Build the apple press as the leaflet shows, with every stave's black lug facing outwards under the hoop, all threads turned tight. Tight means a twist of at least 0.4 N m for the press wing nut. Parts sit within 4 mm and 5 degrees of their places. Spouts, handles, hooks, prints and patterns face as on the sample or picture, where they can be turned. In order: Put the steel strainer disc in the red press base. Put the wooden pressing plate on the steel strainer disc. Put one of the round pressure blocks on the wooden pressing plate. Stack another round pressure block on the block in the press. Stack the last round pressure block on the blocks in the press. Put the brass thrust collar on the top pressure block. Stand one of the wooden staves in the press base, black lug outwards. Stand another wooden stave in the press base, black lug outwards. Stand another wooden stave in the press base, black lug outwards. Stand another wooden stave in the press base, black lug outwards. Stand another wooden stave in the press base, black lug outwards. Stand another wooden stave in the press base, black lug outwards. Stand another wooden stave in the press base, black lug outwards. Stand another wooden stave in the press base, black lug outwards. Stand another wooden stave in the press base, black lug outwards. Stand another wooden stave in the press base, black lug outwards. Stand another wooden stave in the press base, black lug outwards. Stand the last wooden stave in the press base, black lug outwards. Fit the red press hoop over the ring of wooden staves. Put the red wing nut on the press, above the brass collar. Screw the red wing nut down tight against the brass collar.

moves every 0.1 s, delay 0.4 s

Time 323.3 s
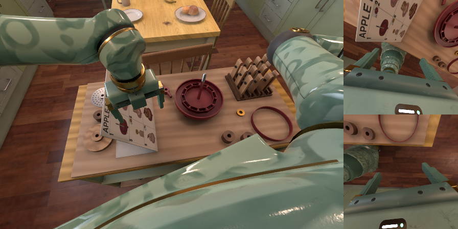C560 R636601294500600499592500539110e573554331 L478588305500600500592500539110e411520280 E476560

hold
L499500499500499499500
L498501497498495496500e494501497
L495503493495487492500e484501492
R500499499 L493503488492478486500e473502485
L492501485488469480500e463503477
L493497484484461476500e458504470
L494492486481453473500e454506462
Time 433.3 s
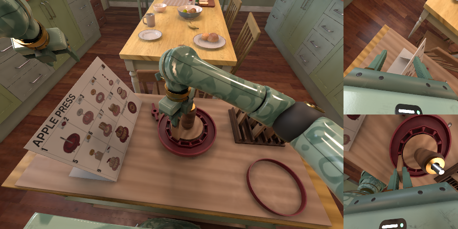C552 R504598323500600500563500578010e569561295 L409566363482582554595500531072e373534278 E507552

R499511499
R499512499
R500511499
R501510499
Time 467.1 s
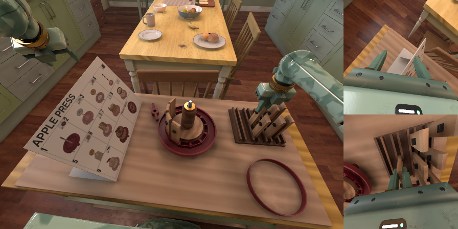C552 R594612346501600500600499493010e609561276 L408566363482582554595500531072e372534278 E507552

R470464503500512500500
R463473504499516500500
R457481505499518500500
R452486506500519500500
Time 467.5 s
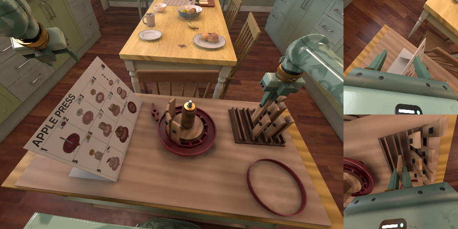C552 R593599347501600501600499491010e610555277 L408566363482582554595500531072e372534278 E507552

R450491507500519501500
R447494507500519501500
R446496506500519501500e467495518
R446499506500518500500
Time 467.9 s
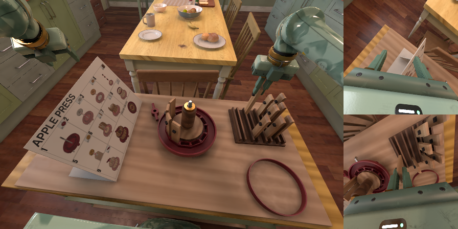C552 R575587349502600500594499466010e603546286 L408566363482582554595500531072e372534278 E507552

R445502507500518500500
R445504507501519500500
R448506507501519501500
R450509506501519501500
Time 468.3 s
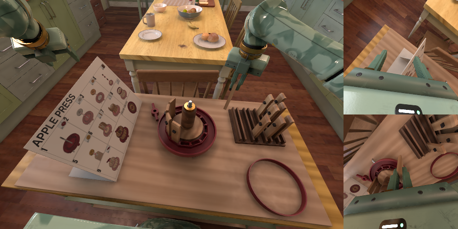C552 R553585352500600499581499441010e589543294 L409566363482582554595500531072e373534278 E507552

R453511505500519500500
R457513505500518500500
R464517505501516501500
R474520504501512501500
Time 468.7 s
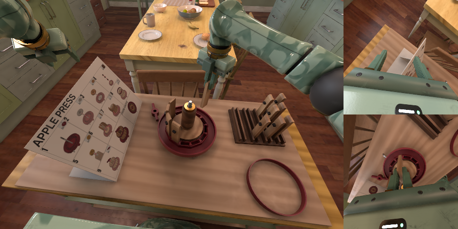C552 R530588356500600499562499421010e571541300 L409566363482582554595500531072e373534278 E507552

R484517502501507500500
R493511500
R499505500
R501501500
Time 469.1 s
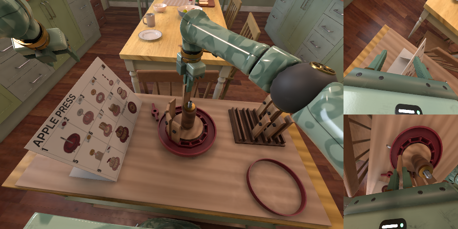C552 R515593358500600499542499409010e558541300 L409566363482582554595500531072e373534278 E507552

hold
hold
R500503499
R499507498
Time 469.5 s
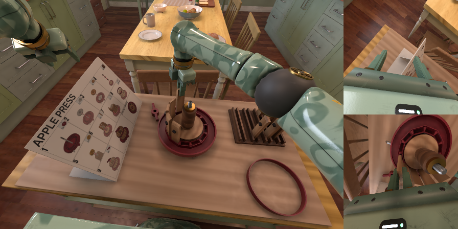C552 R510599359500600500537500407010e552544300 L409566363482582554595500531072e373534278 E507552

R499509497
R500510498
R500511499501500500500
R500511499
R500510499
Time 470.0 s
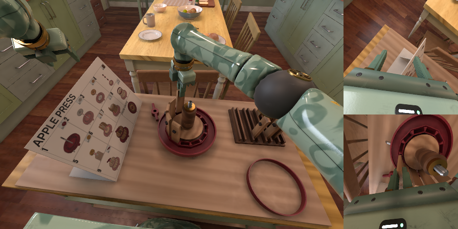C552 R510600358500600500537500407010e552544300 L409566363482582554595500531072e373535278 E507552

R500509500
R500505500
hold
hold
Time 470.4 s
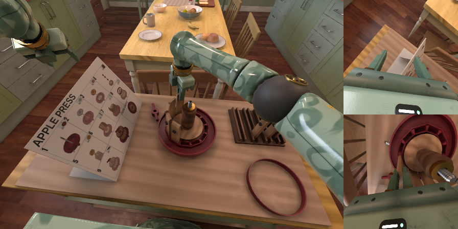C552 R510605358500600501537501407010e552548299 L409566363482582554595500531072e373535278 E507552

R500500499500500500519
hold
hold
R500499500
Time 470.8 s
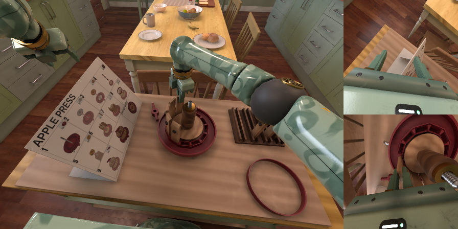C552 R510607358501600501537501407010e552548299 L409566363482582554595500531072e373535278 E507552

R500496500
R500490500
R501481499
R502472499
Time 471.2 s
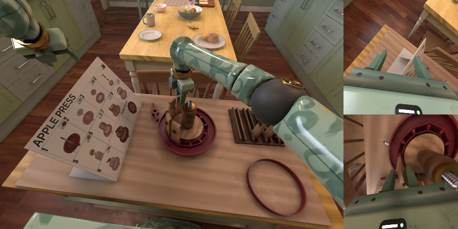C552 R510608358501600501537500407029e552549299 L409566363482582554595500531072e373535278 E507552

R509469497500496500500
R521473493500491500500
R533478489499486500500
R540485488499483500500
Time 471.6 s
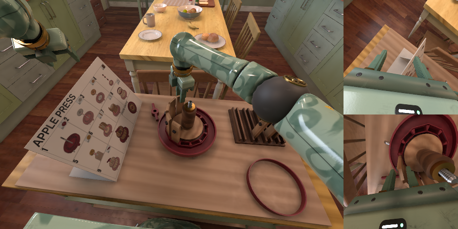C552 R510602358501600501537501407029e554545300 L409566363482582554595500531072e373535278 E507552

R543490486499482500510
R547493484499481500500
R550495484499481500500
R552497484500482500500
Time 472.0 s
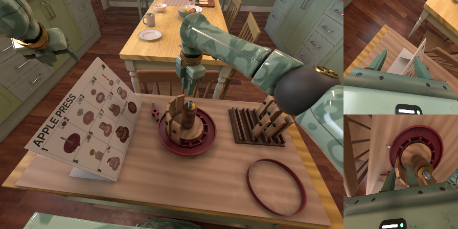C552 R520591355501600501550501414029e569542300 L409566363482582554595500531072e372535278 E507552

R553499483500482500500
R553501483499483500500e541509478
R553503483499483500500e538511475
R552504483499482500500e534510474
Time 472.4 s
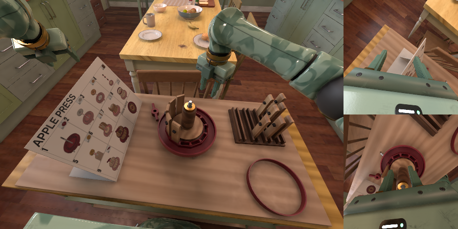C552 R537589349500600501569501428039e585543296 L409566363482582554595500531072e373535278 E507552

R551506484499482499500
R550508484500482499500
R547510485500481500500
R542513486499482500500
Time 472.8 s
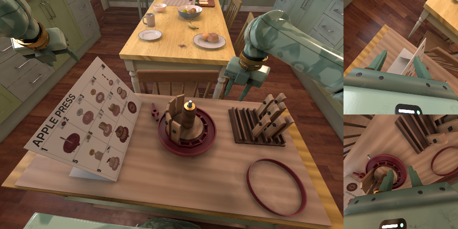C552 R559588342499600501585501448039e603547286 L408566363482582554595500531072e372534278 E507552

R535516489499484500500
R527519491500488499500
R517517494500493499500
R508510497
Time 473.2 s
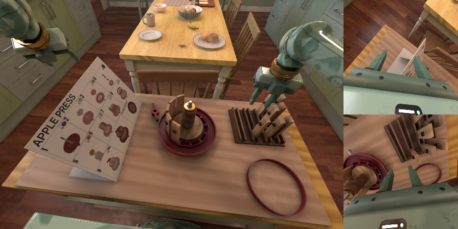C552 R582593335499600500597501477039e618552271 L408566363482582554595500531072e372535278 E507552

R502504499
hold
hold
hold
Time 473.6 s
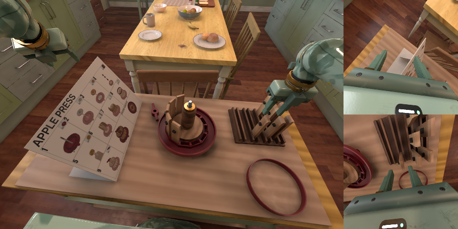C552 R593600332500600500600500492039e620555266 L408566363482582554595500531072e372535278 E507552

R500505500e498507499
R500512500
R500522500501499500500
R499527500
